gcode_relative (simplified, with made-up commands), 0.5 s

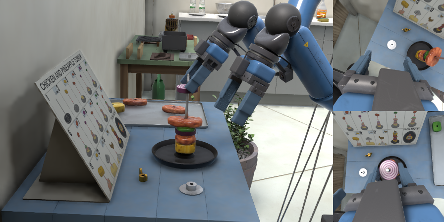R 556 116 210, 59 0 -81, 0 -100 0, 54. L 503 325 199, 46 5 -88, 10 -100 0, 94. Base. Camera 778 1197 474, -14 -94 -30, -99 14 3

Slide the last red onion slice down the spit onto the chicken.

T1 G91 G1 X-0.7 Y-0.7 Z-65.0 A0.0 B0.0 C0.0 S52.0
